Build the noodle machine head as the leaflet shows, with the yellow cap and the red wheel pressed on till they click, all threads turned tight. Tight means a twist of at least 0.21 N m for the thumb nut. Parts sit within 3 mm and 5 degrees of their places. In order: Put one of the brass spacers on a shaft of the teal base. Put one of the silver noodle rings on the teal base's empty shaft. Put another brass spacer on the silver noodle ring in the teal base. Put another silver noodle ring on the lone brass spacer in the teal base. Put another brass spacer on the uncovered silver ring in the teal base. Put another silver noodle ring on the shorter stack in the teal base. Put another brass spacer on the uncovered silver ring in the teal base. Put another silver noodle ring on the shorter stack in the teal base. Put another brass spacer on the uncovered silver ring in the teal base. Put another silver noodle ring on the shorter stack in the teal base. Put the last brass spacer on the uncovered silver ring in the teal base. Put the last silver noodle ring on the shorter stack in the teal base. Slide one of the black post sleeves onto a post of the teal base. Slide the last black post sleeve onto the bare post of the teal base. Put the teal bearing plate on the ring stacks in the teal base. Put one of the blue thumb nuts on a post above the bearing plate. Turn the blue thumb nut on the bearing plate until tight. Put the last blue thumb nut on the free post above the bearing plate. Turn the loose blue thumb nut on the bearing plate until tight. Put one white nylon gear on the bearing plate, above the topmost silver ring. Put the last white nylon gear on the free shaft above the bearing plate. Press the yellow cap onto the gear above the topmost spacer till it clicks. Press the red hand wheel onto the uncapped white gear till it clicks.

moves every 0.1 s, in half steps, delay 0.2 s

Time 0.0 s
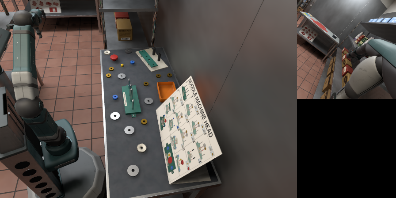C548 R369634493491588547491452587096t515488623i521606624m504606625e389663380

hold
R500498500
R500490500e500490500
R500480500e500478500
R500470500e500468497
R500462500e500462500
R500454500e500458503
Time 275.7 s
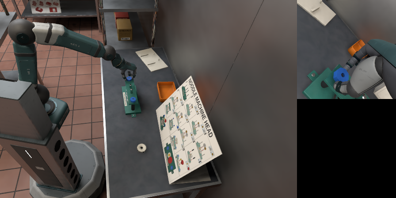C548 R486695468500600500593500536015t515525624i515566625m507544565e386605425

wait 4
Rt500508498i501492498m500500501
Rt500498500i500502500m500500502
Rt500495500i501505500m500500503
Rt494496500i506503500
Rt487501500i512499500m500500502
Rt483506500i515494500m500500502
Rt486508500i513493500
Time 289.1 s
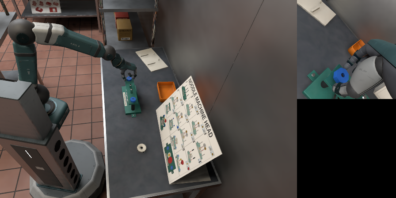C548 R486695468500600500593500536024t515520625i515575626m506544575e386605425

Rt500479498i505516498m500554535
Rt500485497i506513497m501542514
Rt500492498i504507498
Rm501512500
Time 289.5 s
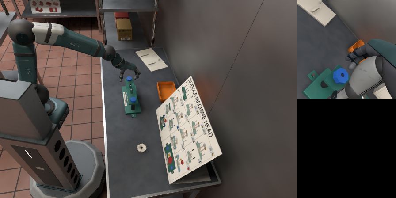C548 R486695468500600500593500536085t515494625i521600626m505588625e386605425

Rm501508500
Rt500499500
hold
R500488500t500515501i500487501m500489500
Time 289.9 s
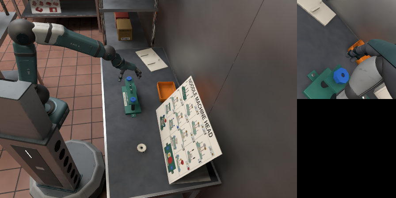C548 R486695468500600500593500536096t515488623i524605624m506605625e386605425

R500462500t500512501i500486501
R500444494500502500500t500512501i500488500m500488500
R503444485500504500500t500507501i500489500m500488500
R508462467500508500500t500503499i500495500m500488500
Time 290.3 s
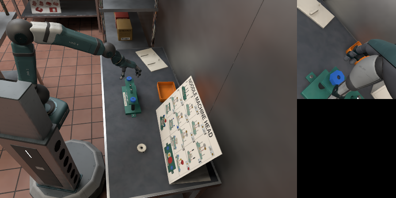C548 R486690468500600500593500536081t515498624i524592626m506596625e384605425

R514488440500514500500t500502498i500495500m500495500
R518508416500520500500t500506499i500496500m500496500
R521518402500522500500t500499500i500499500
R523522395500524500500t500503500i500496500m500495499
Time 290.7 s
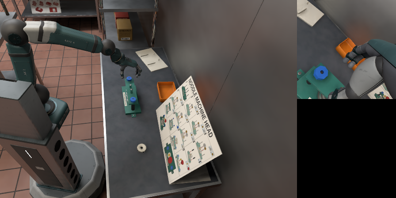C548 R488684459500600500596500528065t515505625i524585626m506585625e381604423

R523524393500524500500t500504500i500499500m500499500
R522522391498524501500t500503500
R522522388500524500500t500503500
R522524388499524498500t500502500i500498500m500498500
